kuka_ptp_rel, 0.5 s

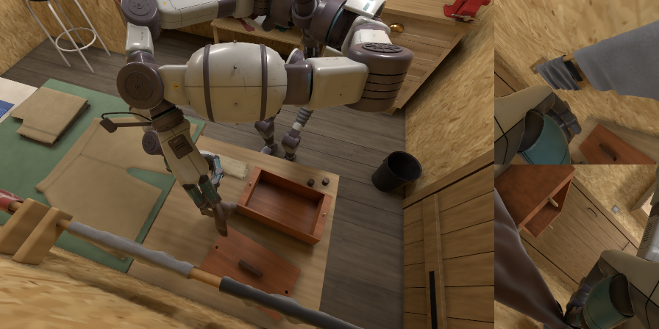R joints 126 29 -117 85 41 51 -46, 816 129 1063, 56 81 17, -83 56 0, 0, tips 21 50 154, 31 63 155, 5 58 153. L joints 143 20 -105 75 72 -115 116, 867 149 1175, 4 16 -99, -28 -94 -17, 45, tips 21 -25 153, 30 -91 155, 6 -91 154. Torso joints 397. Camera 974 356 1690, -40 -27 -88, -59 81 2

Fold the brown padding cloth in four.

R: GRIP(0.6)
L: GRIP(45.0)
